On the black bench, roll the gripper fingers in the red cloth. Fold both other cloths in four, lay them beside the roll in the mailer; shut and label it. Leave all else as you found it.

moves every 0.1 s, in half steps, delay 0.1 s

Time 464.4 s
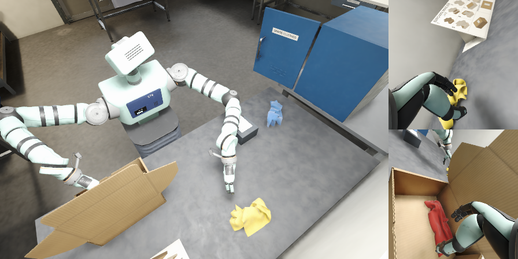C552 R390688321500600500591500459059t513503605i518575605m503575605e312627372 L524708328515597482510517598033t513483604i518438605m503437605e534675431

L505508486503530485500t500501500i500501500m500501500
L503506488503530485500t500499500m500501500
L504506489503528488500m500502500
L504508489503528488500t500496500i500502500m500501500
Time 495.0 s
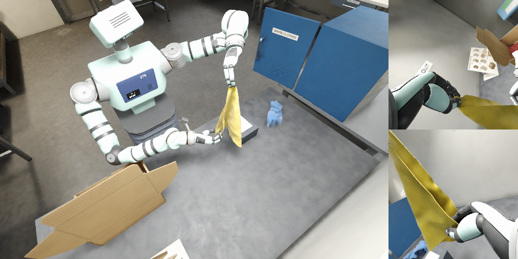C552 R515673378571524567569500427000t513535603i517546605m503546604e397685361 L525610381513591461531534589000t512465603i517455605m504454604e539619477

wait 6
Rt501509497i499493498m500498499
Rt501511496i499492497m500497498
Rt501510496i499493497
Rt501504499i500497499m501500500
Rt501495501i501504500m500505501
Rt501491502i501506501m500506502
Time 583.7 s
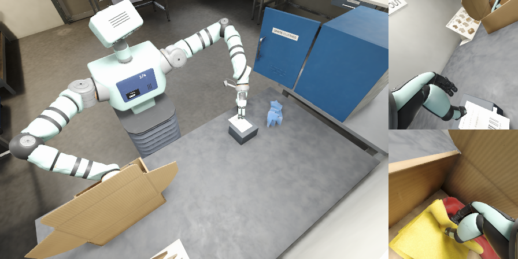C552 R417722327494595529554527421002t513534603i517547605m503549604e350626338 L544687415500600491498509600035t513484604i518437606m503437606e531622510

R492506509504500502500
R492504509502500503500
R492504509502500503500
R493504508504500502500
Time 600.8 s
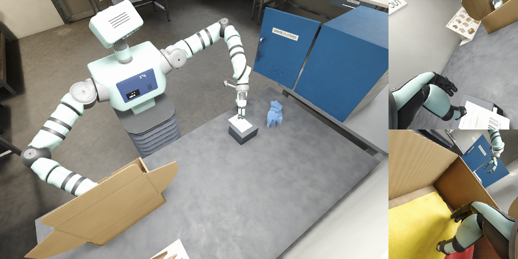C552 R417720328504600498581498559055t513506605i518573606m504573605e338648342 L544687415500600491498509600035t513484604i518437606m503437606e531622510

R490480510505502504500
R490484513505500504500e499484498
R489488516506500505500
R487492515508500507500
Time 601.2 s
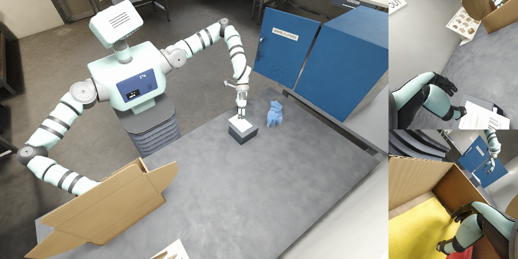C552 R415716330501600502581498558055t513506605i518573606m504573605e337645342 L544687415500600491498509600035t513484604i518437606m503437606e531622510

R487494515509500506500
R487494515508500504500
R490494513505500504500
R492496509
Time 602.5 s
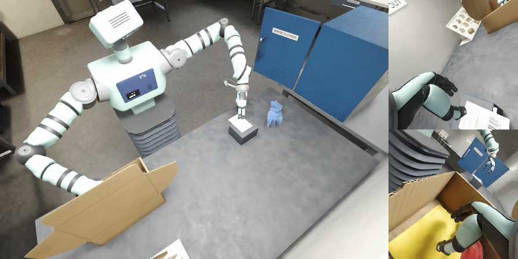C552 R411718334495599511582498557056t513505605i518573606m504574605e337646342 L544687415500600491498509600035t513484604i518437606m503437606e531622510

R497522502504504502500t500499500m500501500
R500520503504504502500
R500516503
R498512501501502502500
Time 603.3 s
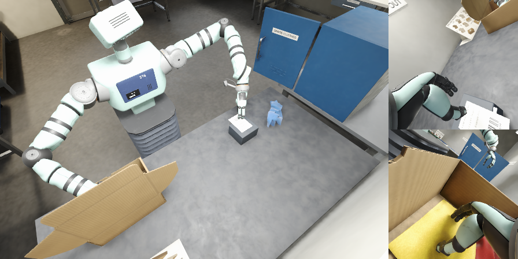C552 R411726335492598516584498554057t513505605i518574606m504575605e338650342 L544687415500600491498509600035t513484604i518437606m503437606e531622510

R495498506503496500500
R493498508502494503500
R493498508501494502500
R495498506503496500500
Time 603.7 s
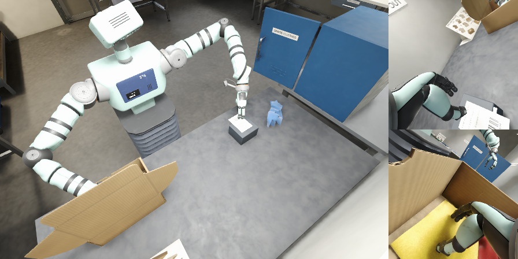C552 R410726336491598517582498557057t513504605i518574606m503575605e339651342 L544687415500600491498509600035t513484604i518437606m503437606e531622510

R492498506503496500500
R492498506502494503500
R495496506502494503500
R496490505m500500501
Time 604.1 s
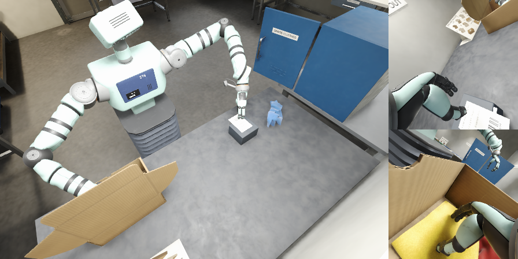C552 R409726337489598519580498560057t513504605i518574606m503575605e339651342 L544687415500600491498509600035t513484604i518437606m503437606e531622510

R497482502
R498478501
R498476501i500501500
R499472498498508501500t500505500i500498500m500498499
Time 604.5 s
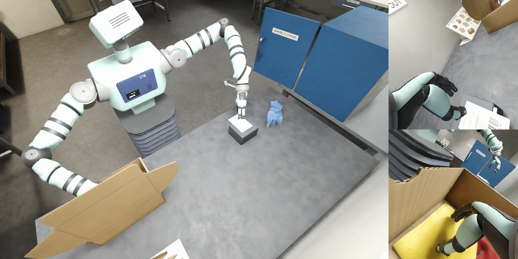C552 R409722338488598519580498560057t513504605i518574606m503575606e338648342 L544687415500600491498509600035t513484604i518437606m503437606e531622510

R502468496496516501500t500502500e488472501
R504466495494524502500t500505500
R502464493494530502500t500501500m500498500
R501464494494532502500t500503500i500499500m500499500
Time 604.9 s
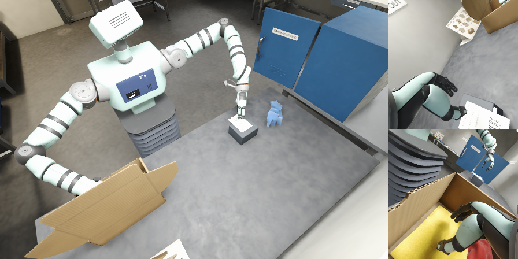C552 R409716336489598517587501549052t513508605i518572606m504573605e334642343 L544687415500600491498509600035t513484604i518437606m503437606e531622510

R502464493492532503500t500508500i500495500m500497500
R502464493492532503500t500501500i500500499m500499500
R504464495494532502500t500506500i500496500m500497500
R504464495494532502500t500497500i500499500
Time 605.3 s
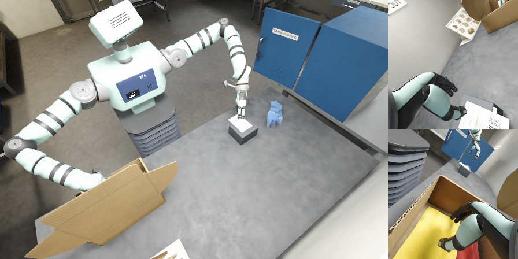C552 R410708334491599514597505525046t513512605i518570605m504571605e330635345 L544687415500600491498509600035t513484604i518437606m503437606e531622510

R502464493492532503500t500499500i500498500
R504464495492532503500i500499500m500498500
R503466498494532502500t500501500i500498500m500498500
R502468499495532504500t500504500i500497500m500499500
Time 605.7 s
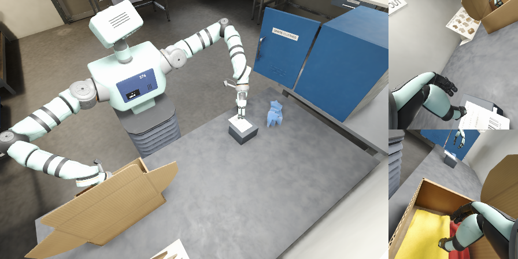C552 R411702333491599511600508503045t513511605i518568605m504569605e328630347 L544687415500600491498509600035t513484604i518437606m503437606e531623510

R502468499496532505500t500502500i500498500m500498500
R502470499498532507500t500504500i500497500e502472503
R503470500498532507500t500509498i500494499m500496499
R503470500498532507500t500501500i500499500m499500500
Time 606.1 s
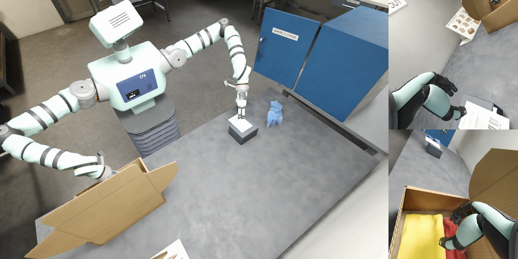C552 R412695332490599510596513475039t513514605i518565605m504567605e327623348 L544687415500600491498509600035t513484604i518437606m503437606e531623510

R503470500499532506500t500505499i500496500m500498500
R503472500498532504500t500496501i500501501
R503474500496528505500t500498500m500498500
R501478502498520504500i500501500
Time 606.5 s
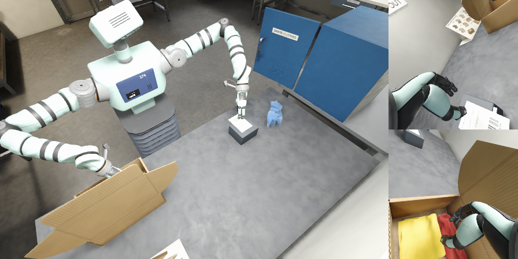C552 R413689332488599511587516453033t513518604i518562606m503564605e328620348 L544687415500600491498509600035t513484604i518437606m503437606e531623510

R498486501500514503500
R498492501
R498496501500502500500
R498498501
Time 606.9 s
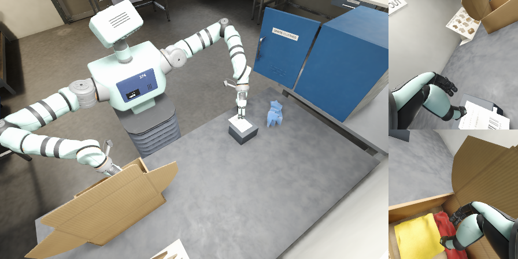C552 R413686332487598512582517446035t513516604i518563605m503564605e328619348 L544687415500600491498509600035t513484604i518437606m503437606e531623510

hold
L500498503
L506498508500496500500
L517496515500490500500
L529496525502480499500
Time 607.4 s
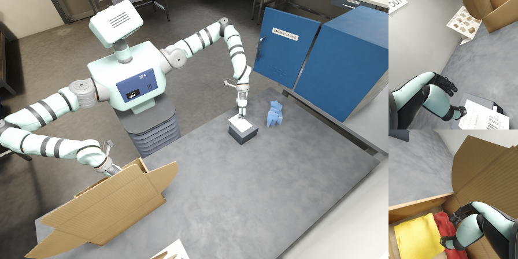C552 R413687332487598512582517445035t513516604i518563605m503564605e328619348 L546687417500600491494509599035t513484604i518437606m503437606e531621511

L541496534503474500500
L548496539503470500500
L552496541503468500500
L553496543503468500500
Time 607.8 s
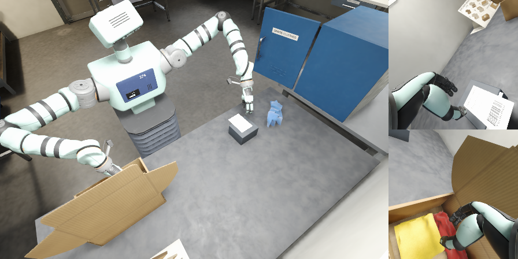C552 R413687332487598512582517445035t513516604i518563605m503564605e328619348 L557687424501600493472507596035t513484604i518437606m503437606e527612511

L553498543503468500500
L552498541503468500500
L552496541502468499500
L551496544502468499500
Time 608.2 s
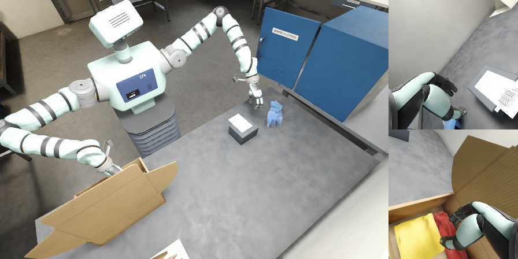C552 R413687332487598512582517445035t513516604i518563605m503564605e328619348 L569687433502600495449505586035t513484604i518437606m503437606e525607511

L552498541503468500500
L552504538503468500500
L553508540503468500500i500501500m500501500
L553510540503468500500
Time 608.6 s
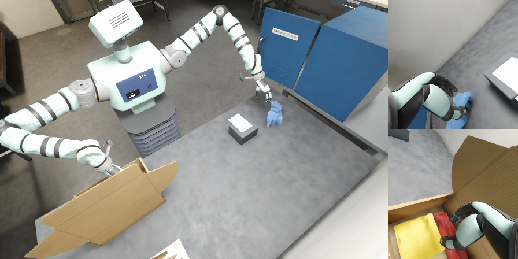C552 R413687332487598512582517445035t513516604i518563605m503564605e328619348 L581689442502600497430503571034t513484604i518437606m503437606e525608510

L554514537503468500500t500499500i500502500
L554516537503466500500i500501500
L554516537500466500500i500501500m500501500
L552516535500468500500t500499500
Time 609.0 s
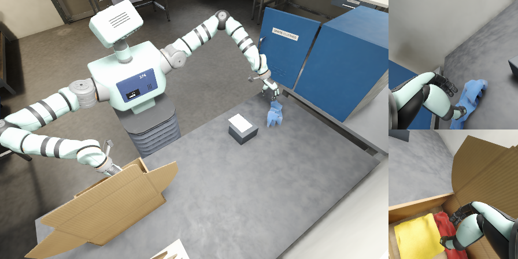C552 R413687332487598512582517445035t513516604i518563605m503564605e328619348 L591692449501600499416501554033t513483604i518438606m503438606e528613511

L551518537503468500500i500501500
L550516535503470500500t500499500
L546514530502472499500
L534510522502478499500
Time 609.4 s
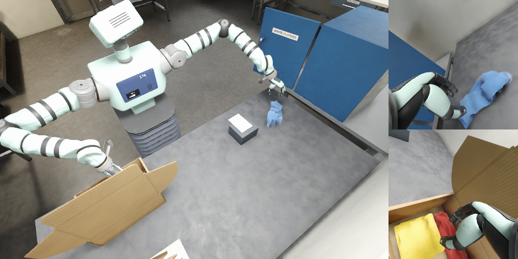C552 R413687332487598512582517445035t513516604i518563605m503564605e328619348 L604697458500600499405500530031t513483604i518439606m503439606e531627512

L521506514502486499500
L508500507
hold
L496496501500500500500
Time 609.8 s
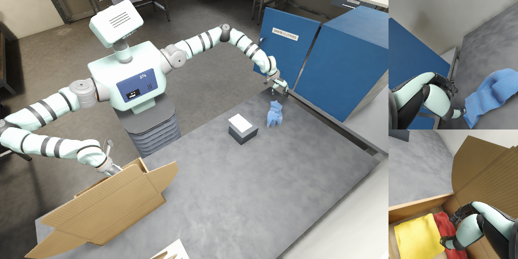C552 R413687332487598512582517445035t513516604i518563605m503564605e328619348 L607698460500600500403500524031t513482604i518439606m503439606e532630512

hold
L498496501
hold
L498498501
L501502502498494501500
L506508505495488504500
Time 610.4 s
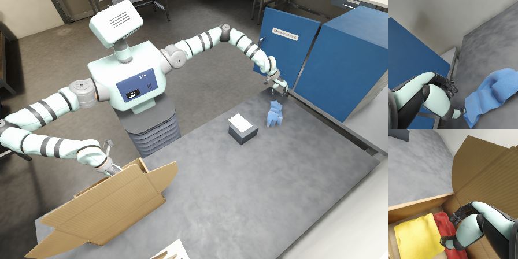C552 R413687332487598512582517445035t513516604i518563605m503564605e328619348 L608699460500600500403500523031t513482604i518439606m503439606e532630512

L516518508493482508500
L523526510493474510500
L527534512491468512500
L528536514491468512500
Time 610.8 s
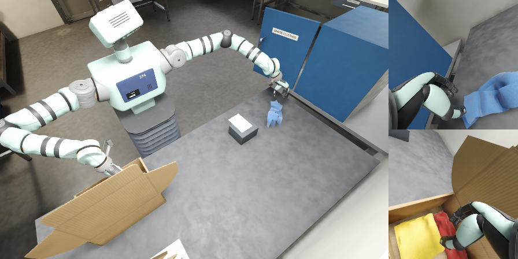C552 R413687332487598512582517445035t513516604i518563605m503564605e328619348 L613705462492599493400492504031t513482604i518439606m503439606e534641508

L527534512491468512500
L524530512490470510500
L516522508493478508500
L509512506497486502500
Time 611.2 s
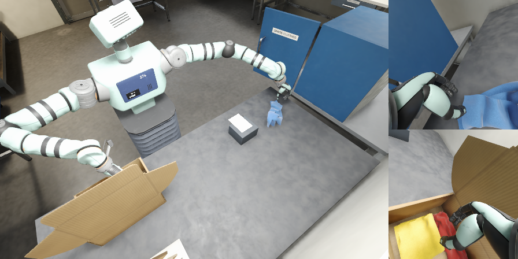C552 R413687332487598512582517445035t513516604i518563605m503564605e328619348 L618712464486598485402484485031t513482604i518439606m503439606e536648502

L502504503500492500500
hold
hold
hold
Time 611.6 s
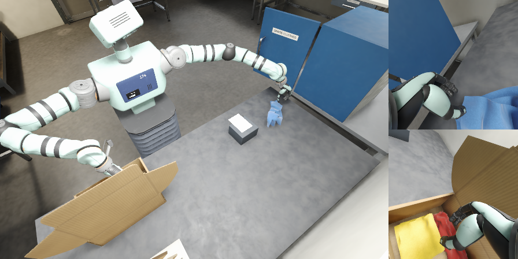C552 R413687332487598512582517445035t513516604i518563605m503564605e328619348 L619714464486598483403483480031t513482604i518439606m503439606e537651499

L498494501
R497496502e500504500 Le501498502
Re498510501
R497496500e497516500 L497494500e502506506
Re496518501 Le502508509
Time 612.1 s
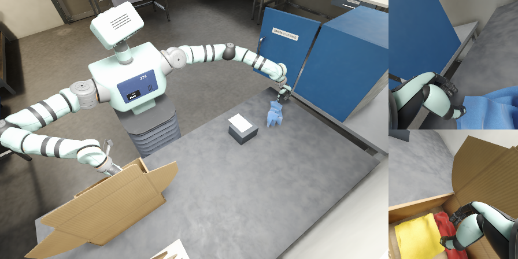C552 R413686332487598512582517445035t513516604i518563605m503564605e328621349 L619714464486598483403483480031t513482604i518439606m503439606e537651500

Re496524501 Le502510509
Re496528501 L497494502e502510509
Re496528501 Le502508506
Re497528500 Le502508503
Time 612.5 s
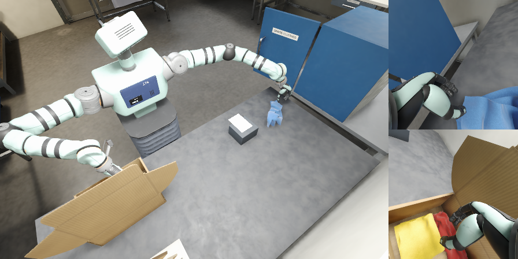C552 R413686332487598512582517445035t513516604i518563605m503564605e327625349 L619713464486598484403483480031t513482604i518439606m503439606e537652502

Re497526500 L497494500e501506502
Re500526500 Le500506500
R497500502e500524500 Le502506499
Re502518499 L498496501
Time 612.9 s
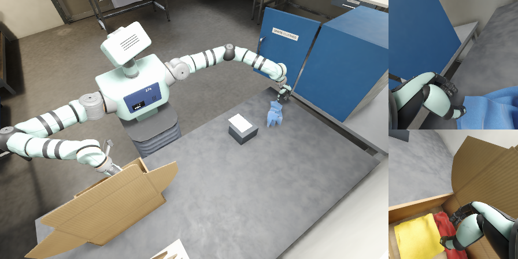C552 R413687332487598512582517445035t513516604i518563605m503564605e326632349 L619714464486598484403483480031t513482604i518439606m503439606e538654503

L498496501
hold
hold
L496498501
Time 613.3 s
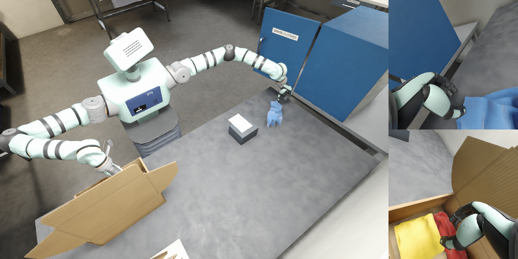C552 R413686332487598512582517445035t513516604i518563605m503564605e326633350 L619713464486598483403483480031t513482604i518439606m503439606e538654503

hold
hold
L500500500500504503500
L500502500502508506500t500502500i500498500m500499500
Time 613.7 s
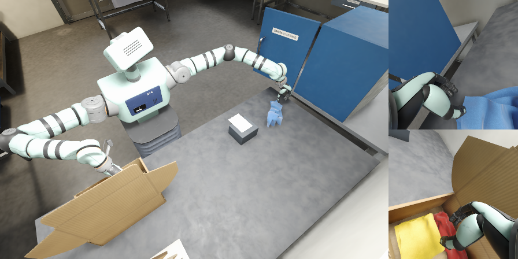C552 R413686332487598512582517445035t513516604i518563605m503564605e326633350 L619713464486598484403483481031t513482604i518439606m503439606e538655502

L503506498504514509500
L505508494507520515500t500502500i500497500m500498500
L507512492506524518500t500502500m500497500
L506512491506526518500t500502500i500498500
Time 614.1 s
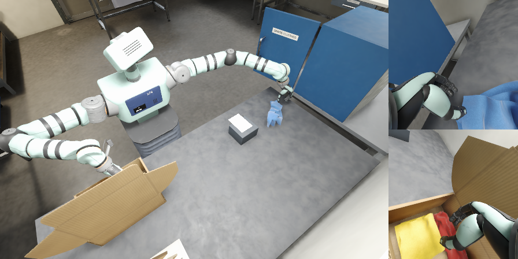C552 R413686332487598512582517445035t513516604i518563605m503564605e326633350 L620715463474596489404474492034t513484604i518437606m503437606e541663494

L504512492507524515500t500503500i500498500m500497500
L501512494507520512500t500502500
L498514497505510506500
L496514498
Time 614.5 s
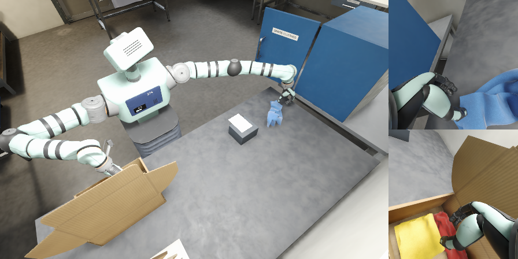C552 R413687332487598512582517445035t513516604i518563605m503564605e326633350 L621719462462593498408462507039t513487604i518435606m503434606e544667480

L496512501502500499500
L494512502
L494512502
L496512501
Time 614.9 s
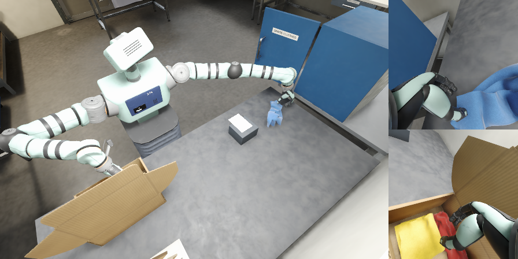C552 R413686332487598512582517445035t513516604i518563605m503564605e326633350 L621723462462593499408462507040t513487604i518435606m503434606e544668480

L496508501
L496502501
hold
hold
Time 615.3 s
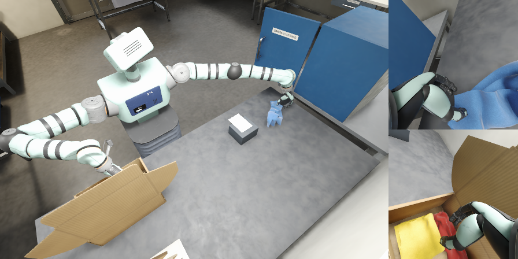C552 R413687332487598512582517445035t513516604i518563605m503564605e326633350 L620725462462593499408463506040t513487604i518435606m503434606e544669480

L496496501m500501500
L493498500t500499500i500501500
L491496502
L487496503
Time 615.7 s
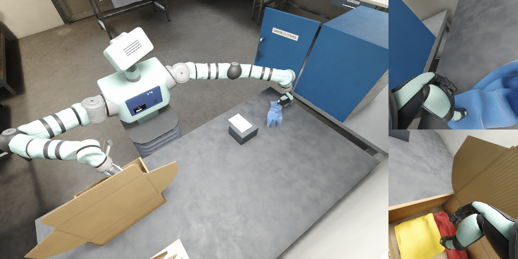C552 R413687332487598512582517445035t513516604i518563605m503564605e326633350 L620725462463593499407463506039t513486604i518435606m503435606e543669482

L484496502t500495499i500504499m500502499
L484496502t500498500i500502500m500503500
L486496501t500497500i500503500m500502500
L487496503i500501500m500502500
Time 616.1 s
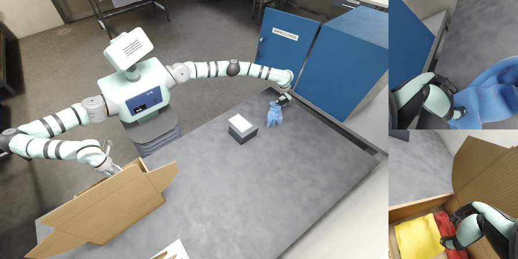C552 R413687332487598512582517445035t513516604i518563605m503564605e326633350 L617725462463593499407463506033t513483604i518438605m503437605e542669488

L488496501t500498500i500502500
Lt500493499i500505499m500503499
L496496501t500492499i500505499
Lt500495499
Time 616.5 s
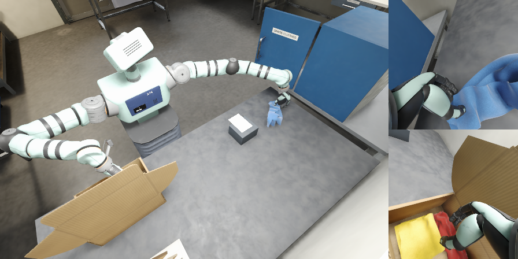C552 R413687332487598512582517445035t513516604i518563605m503564605e326633350 L616725462463593499407463506027t513480604i518441605m503439605e542668490

L496496501t500499500m500502500
Lt500502500
Lt500502501i500499501m500501501
Lt500502501
hold
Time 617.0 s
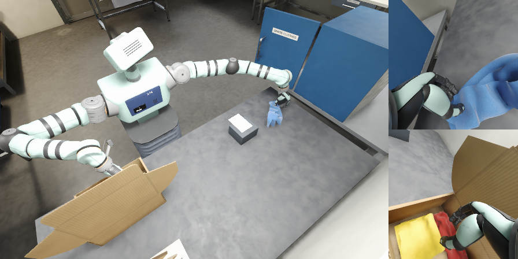C552 R413687332487598512582517445035t513516604i518563605m503564605e326633350 L616725462462593499407463506024t513479604i518443605m503442605e542668491

Li500501500m500501500
Lt500499500
hold
L500496500t500501500i500499500
L503498500i500498500m500499500
L504498499t500504500i500496500m500498500
L504498499t500502500i500497500
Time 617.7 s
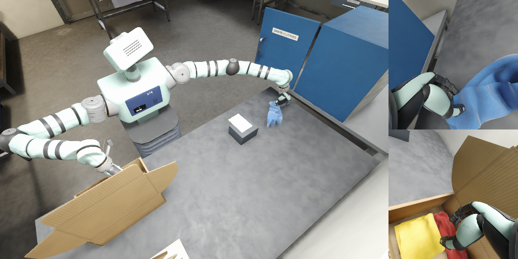C552 R413687332487598512582517445035t513516604i518563605m503564605e326633350 L617725462462593499408463506026t513480604i518442605m503441605e542669488

L503498500t500502500
L504498502t501500500i499500500
L504498502t501500500i500501500
L504496499t500499500
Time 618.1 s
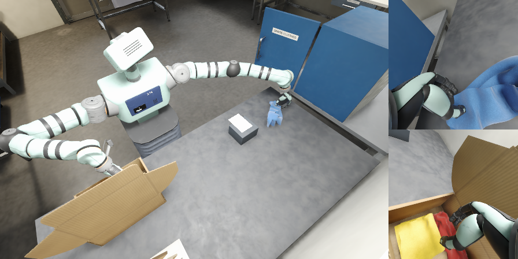C552 R413687332487598512582517445035t513516604i518563605m503564605e326633350 L618726462462593499408462506029t513481604i518440605m503440605e543669486

Lt499500500
L497496500500500500500
hold
hold
L498496504498500491500
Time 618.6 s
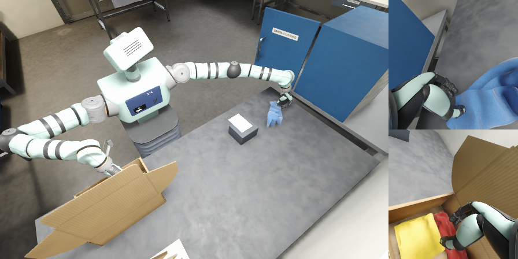C552 R413687332487598512582517445035t513516604i518563605m503564605e326633350 L619726462462593499408462507028t512481604i518441605m503440605e543670484

L495498504498500484500i500499500
L491498502499500483500
L488498501499500483500
L491498502498500481500
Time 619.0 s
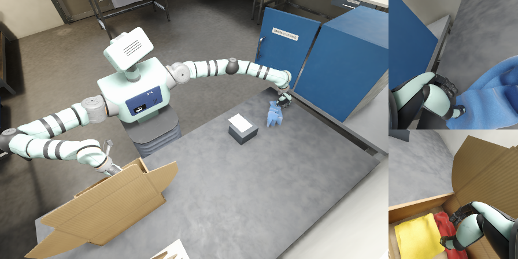C552 R413686332487598512582517445035t513516604i518563605m503564605e326633350 L619726462473596499404473507028t512481604i518440605m503440605e540667495

L493498500498500484500
L492498499498500491500
hold
hold
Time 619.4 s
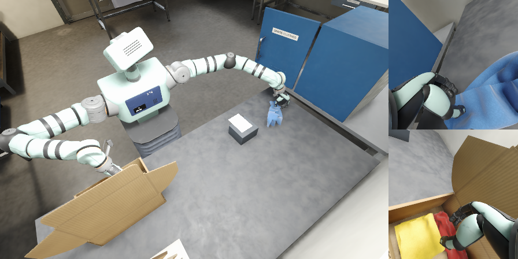C552 R413687332487598512582517445035t513516604i518563605m503564605e326633350 L618727462482598498402482507028t512481604i518440605m503440605e539665500

L498496501
Lt500499500i500502500m500502500
L500496500t501496500m500501500
L500496500498500501500t501493498i500504499m500502499
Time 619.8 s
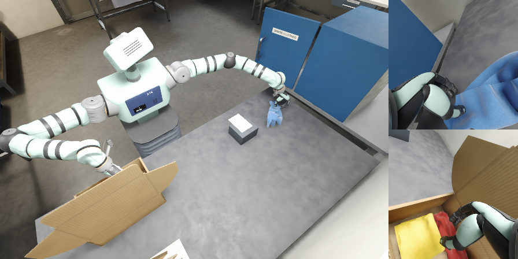C552 R413687332487598512582517445035t513516604i518563605m503564605e326633350 L618727462482598498402482507027t512481604i518441605m503441605e539665500

L501498502t501491498i499505499m500503499
L501498502t500499500i500501500m500502500
L501496502501500502500t500503501i500499501m500499501
L500496500t500499500i500501500m500501500
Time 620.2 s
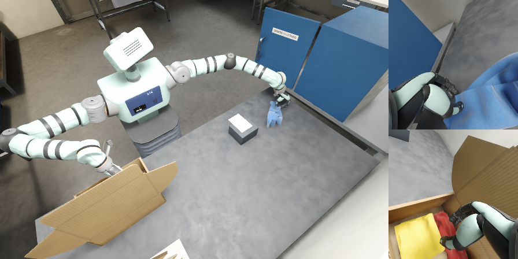C552 R413687332487598512582517445035t513516604i518563605m503564605e326633350 L619727462481598497402481507018t513475603i518444605m503443605e539666498

L502496499500500503500t500493499i500505499m500502500
Lm500503499
L500496500i500504499
Lt500496499i500503499m500503499
